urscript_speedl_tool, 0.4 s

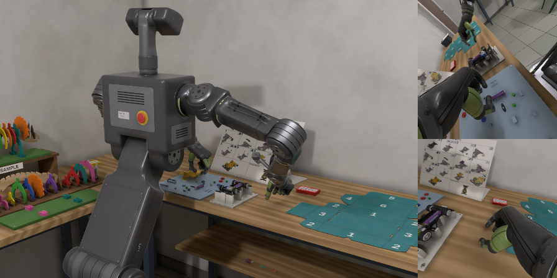R 232 617 1696, -28 86 44, 67 -15 73, 17, tips 15 24 124, 15 70 125, 7 44 74, -10 40 66, -21 39 60. L -43 601 1898, -1 100 0, -80 -1 60, 10, tips 18 -29 106, 17 -65 108, 7 -44 75, -10 -40 66, -21 -39 60. Base. Camera 664, 0 23 97, 100 0 0

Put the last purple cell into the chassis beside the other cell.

speedl(in_tool([0.000, 0.000, 0.000, 0.00, 0.00, 0.00]), a=5) # right
rq_move(209) # right
set_thumb([0.000, 0.000, 0.000]) # right
set_index([0.000, 0.000, 0.000]) # right
set_middle([0.000, 0.000, 0.000]) # right
set_ring([0.000, 0.000, 0.000]) # right
set_little([0.000, 0.000, 0.000]) # right
speedl(in_tool([0.001, -0.001, 0.042, 0.00, 0.00, 0.00]), a=5) # left
rq_move(228) # left
set_thumb([0.000, 0.000, 0.000]) # left
set_index([0.000, 0.000, 0.000]) # left
set_middle([0.000, 0.000, 0.000]) # left
set_ring([0.000, 0.000, 0.000]) # left
set_little([0.000, 0.000, 0.000]) # left
set_base([0.000, 0.000, 0.000])
